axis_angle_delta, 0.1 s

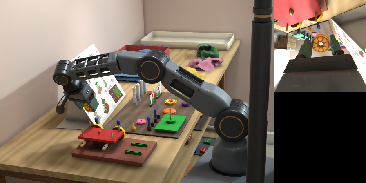R 632 10 163, -10 -52 -85, 99 -8 -7, 54. Base. Camera -351 1333 815, 47 -81 -35, -87 -48 -5

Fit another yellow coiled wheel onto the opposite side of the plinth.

position: -0.8 5.4 -0.3; rotation: -0.91 -0.09 0.39 8.6; gripper: 5.0
